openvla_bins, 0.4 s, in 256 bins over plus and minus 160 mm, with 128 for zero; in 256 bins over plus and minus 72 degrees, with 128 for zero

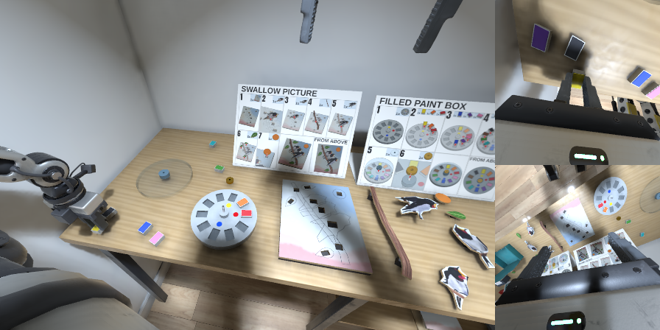R 127 -146 214, 0 74 67, -91 -28 31, 110. L -414 164 530, 0 74 67, 98 13 -14, 21. Base. Head 25 42. Camera 510, 0 -74 -67

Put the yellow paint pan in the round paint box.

128 128 128 128 128 128 255 167 90 108 128 129 131 0 128 128 128 128 128
